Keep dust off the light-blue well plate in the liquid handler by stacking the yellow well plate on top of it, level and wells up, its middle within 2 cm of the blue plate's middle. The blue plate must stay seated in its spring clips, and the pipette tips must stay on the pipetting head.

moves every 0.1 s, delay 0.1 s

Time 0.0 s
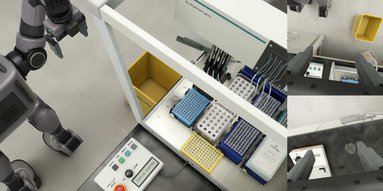C564 R385723215500600500564500577094e324694243 L446694388500600501563499577094e417674444

hold
L498505497498499501500
L496513492495496504500e511510509
L495524485490493507500e524520515
L494534477486491510500e527527518
L494538472483489511500
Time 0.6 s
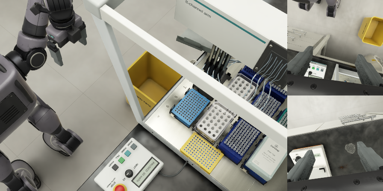C564 R385723215500600500564500577094e324694243 L445702383494599490557512581094e422678447

L495539469482488511500
L497539467482489511500
L500539465482489511500
L503539464482488511500
L504539464482488511500
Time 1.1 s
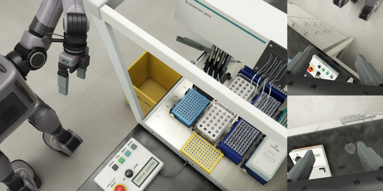C564 R385723215500600500564500577094e324694244 L443724365480587455533549581094e433693456

L505539463482488511500e518529505
L507538462482488511500e518526501
L507531469485491509500e515520498
L506520480490494506500e510513498
L504510490495496502500e505507499
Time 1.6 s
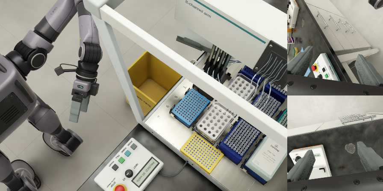C564 R385724215500600500564500577094e324694243 L446742347476565428507575566094e443707457

hold
hold
L500500500500500500500
hold
L499500499500500502500
L496500498499498508500
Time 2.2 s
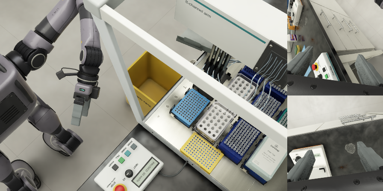C564 R385723215500600500564500577094e324694243 L446744345478563425505577563094e444709457

L492499497498496516500
L487498495496494527500
L485496494496492535500
L485494494497493538500
L486491494497494538500
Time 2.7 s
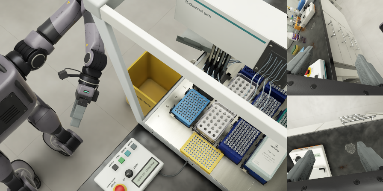C564 R385723215500600500564500577094e324694243 L441743343463547420469575558094e447719458

L488490494498495538500
Re501500500 L490489495498497538500e503520499
L492489496499498538500e502507499
L495489496500499538500e503496498
L497489496500500538500e505490495
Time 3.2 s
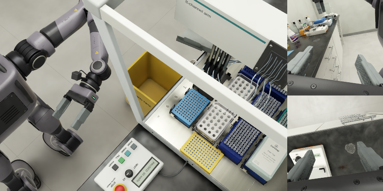C564 R385724215500600500564500577094e324694244 L435737340449510415422536551094e449730458

L499489496500501539500
L500488497500503539500
L502489498500504539500
L504490498501505539500
L505491498501507538500
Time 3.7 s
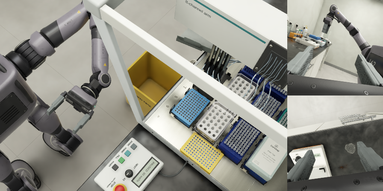C564 R385723215500600500564500577094e324694243 L434731338452472417420475554094e454725453

L506493498500508537500
L508494498499509536500
L508495498499510536500e516490470
L508497497499512537500e517485463
L508499497499513537500e516483456
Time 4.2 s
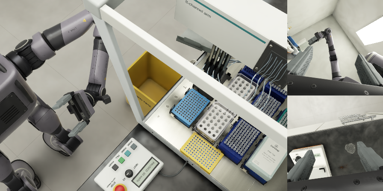C564 R385723215500600500564500577094e324694243 L438727337470443424465432565094e462720440

L509501496498514536500e514488454
L509501496497514536500e511498458
L508503495497515535500e509508468
L507504495496516534500e507504462
L506504494495517533496e503492447
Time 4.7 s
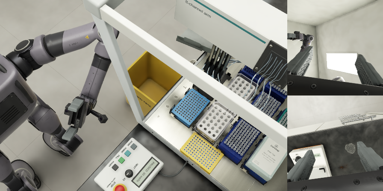C564 R385724215500600500564500577094e324694244 L443728335496427432533434568094e469717418

L505504493494517532500e498486440
L504503495496511521500e496491460
Le498496486
L500500501500501501500
hold
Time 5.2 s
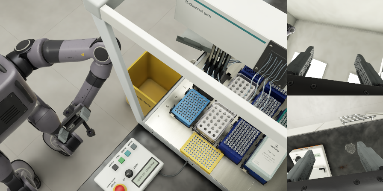C564 R385723215500600500564500577094e324694244 L446730333514424436571463560090e470713397

L500499500
hold
hold
hold
L498500499500502500500
L494501498502508502500
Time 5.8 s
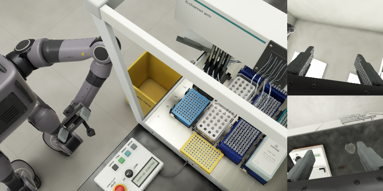C564 R385723215500600500564500577094e324694243 L446729333514424436572463559090e470713397

L488502497505517504500e499494511
L484504498508522505500e499493517
L485504499508519505500e499492516
L491503499505511504500e500496510
L496501499502504501500e499499503
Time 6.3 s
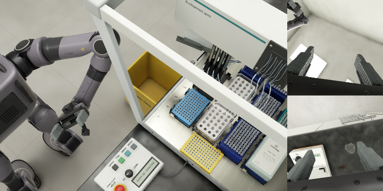C564 R385723215500600500564500577094e324694243 L440731332499431427587464533090e469710403

hold
L500500500500500500500
hold
hold
Le502503506
Le503507511
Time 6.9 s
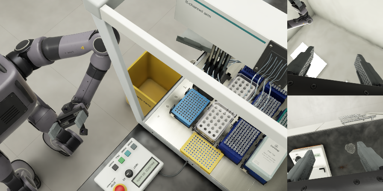C564 R385723215500600500564500577094e324694244 L439731332498432426589465529090e469710403

hold
Le501503505
hold
hold
L504500506e500503514
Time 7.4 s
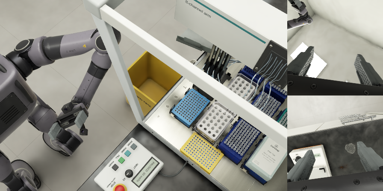C564 R385724215500600500564500577094e324694243 L439731332498432426589465529090e470712407

L509500512e500506530
L515500519
L519500523
L520500525
L520500526e489493532
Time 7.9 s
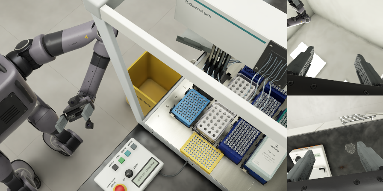C564 R385723215500600500564500577094e324694243 L445731339498432426589465529090e468713421

L520500527e488492528
L520499525e488493525
L516499519e491494517
L510500513
L505500506
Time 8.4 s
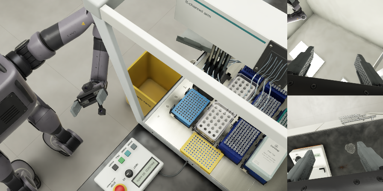C564 R385723215500600500564500577094e324694243 L454731353497433426589465529090e461710435

hold
L500500500
hold
hold
Le496510515
Le492520528
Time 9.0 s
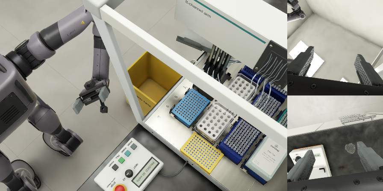C564 R385724215500600500564500577094e324694243 L456731354497432426589465529090e461709436

Le489527532
L500500500501500500500e487528529
Le486529526
L501501500e486530523
Le487528518
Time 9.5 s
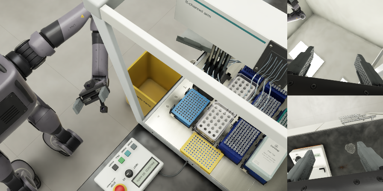C564 R385723215500600500564500577094e324694243 L456731354497432426589465529090e454723452

Le488522512
hold
Le497509504
hold
hold
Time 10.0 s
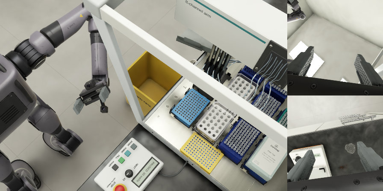C564 R385723215500600500564500577094e324694243 L456731354497432426589464529090e449734458

Le500502500
hold
Re500500500 Le498504502
Le500502500
hold
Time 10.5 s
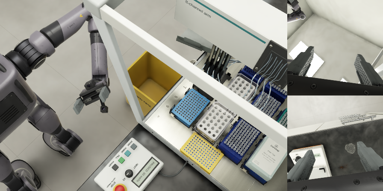C564 R385723215500600500564500577094e324693243 L456731354497433426589464529090e449734458

hold
L499500499500500502497
L498503497499501507500
L497505493497502513500
L496504487493504521500
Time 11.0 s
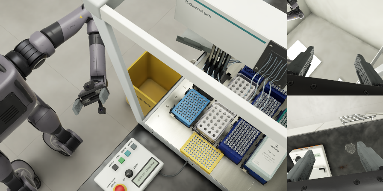C564 R385724215500600500564500577094e324693243 L455732353501431427591471529088e447739459

L496500480490506527496
L502492479486504528500
L512486483482499526500
L521485488479493520500e480564443
L526486489477488517495e482554431
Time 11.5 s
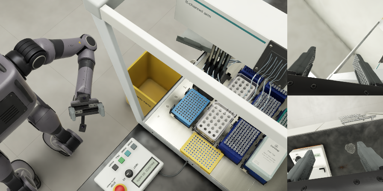C564 R385723215500600500564500577094e324693243 L458728345533421448594523525083e435781447

L526488481479487519500e482544417
L525490472481489522500e480533407
L531490472481495523500e484517412
L541489478480501523496e491501425
L550491489477505522500e499492442
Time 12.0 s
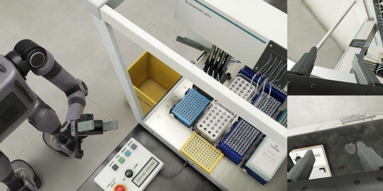C564 R385724215500600500564500577094e324694243 L475721333568428488572565522074e426802402

L553495498474508520497e504488455
L552498503473509519500e506487463
L548500503473509518500e506485467
L544502501473509517500
L541504498472509517496
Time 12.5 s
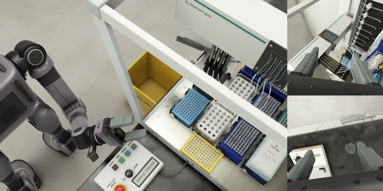C564 R385723215500600500564500577094e324694243 L501719333589454505545585474071e428796377

L537507495472509517500
L533509493472508517497
L531511492472507518500
L528512491473507519500e508478479
L521512493479505516500e510483488
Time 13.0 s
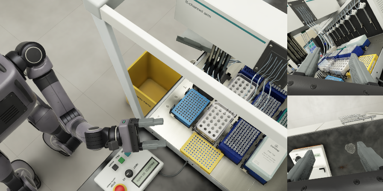C564 R385723215500600500564500577094e324693243 L520723329599487506513567427064e430785360

L513509496487503511500e509489495
L506505498494501505500e506495499
L502502500498500502497e503498501
L501501501499500501497
L500499501500500500500
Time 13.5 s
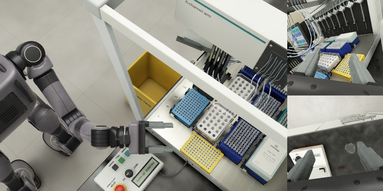C564 R385723215500600500564500577094e324693243 L525726327600502503501554416064e434779357

hold
L500500500
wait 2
L504503500497500503500
L509507500493500507490
L514511500488500511500e510488496
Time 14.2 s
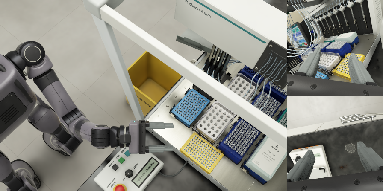C564 R385723215500600500564500577094e324693243 L525726327600503503501552415061e434779357

L518514500485499515482e515484497
L520515502484497517500
L519515501484497518480
L518515501484496518500
L518515503485495517500
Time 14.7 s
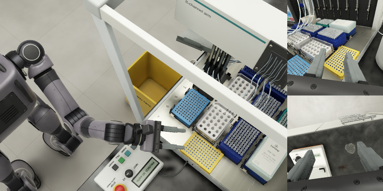C564 R385723215500600500564500577094e324693243 L535734327595530501493526404041e440769353

L515514503487496514500
L511511503490496512500
L507508502493497509500
L505504501495498505500
L503502501
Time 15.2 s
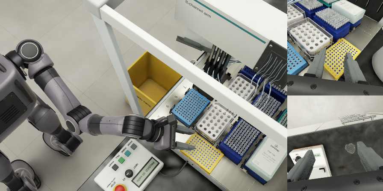C564 R385723215500600500564500577094e324693243 L542740329585553498497502400041e445758351

hold
hold
L504509501
L508517503500499500500
L510521504
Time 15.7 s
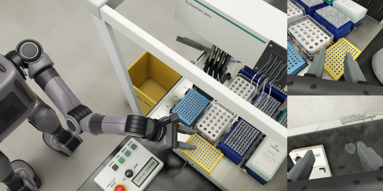C564 R385723215500600500564500577094e324693243 L544742329584554498498500400041e445758351

L508519503499500500500
L505516501
L501512500500499500500
L497507496500494500500e499501500
L494504491500489500500
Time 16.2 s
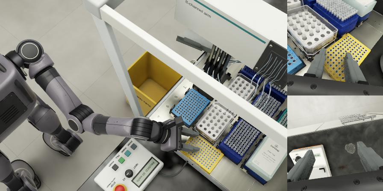C564 R385723215500600500564500577094e324693243 L547751330584554499499499400041e445762353

L494504489500486501500
L492504487500484501500
L493504488500484501500
L494504490500484501500
L494504491500484502500
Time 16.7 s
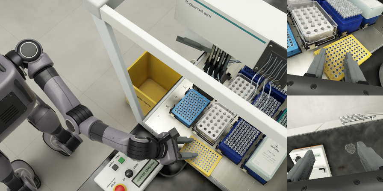C564 R385723215500600500564500577094e324693243 L544751325582553520524499403041e445754350

L495503492500486501504
L496498495
L499493498500500501514
L502492498499509501500
L503495497499516500527
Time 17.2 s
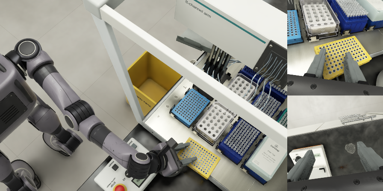C564 R385724215500600500564500577094e324693243 L542750322577554534541500409041e448741348

L503500496500520500500
L502499496500521500513
L502499497500522499500e495525505
L502500497500522499513
L502500497500522500500
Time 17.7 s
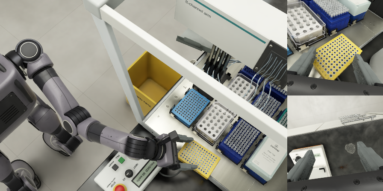C564 R385723215500600500564500577094e324693243 L543749320584554504506499400081e443756349

L502500497500521500500
L501500498500513499500
hold
hold
L503501500502503503500
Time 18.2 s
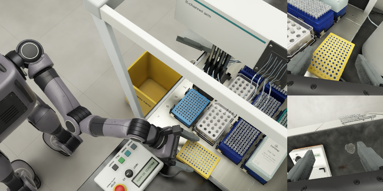C564 R385723215500600500564500577094e324693243 L544749319582553480477499403094e443761351

L506502500503507505500
L509501501504510505500
L509501501505511506500
L507502501504508505500e508485502
L504504500502505503500e502491499
